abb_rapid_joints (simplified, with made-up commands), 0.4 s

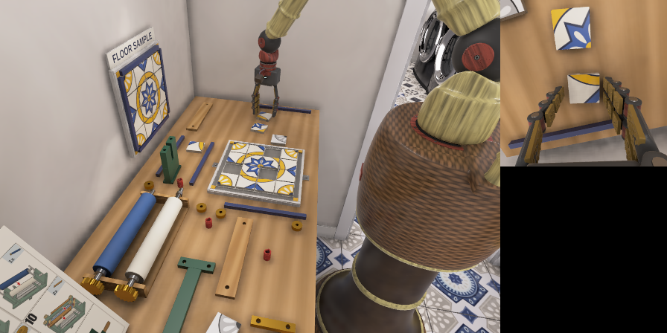R joints 29 45 28 72 0 35 63, 605 -322 36, -1 1 -100, 100 -5 -1, 66. Torso joints 369. Base. Camera 283 793 646, 25 -75 -62, -94 -34 3
MoveAbsJ [29.4,45.1,28.3,71.5,0.3,35.3,63.1], v10, fine, tool0;
g_MoveTo 66.1;
Set_torso [369.1];
Set_base [0.0,0.0,0.0];

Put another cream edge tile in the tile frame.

MoveAbsJ [29.3,46.0,28.4,71.0,0.3,34.8,63.1], v30, fine, tool0;
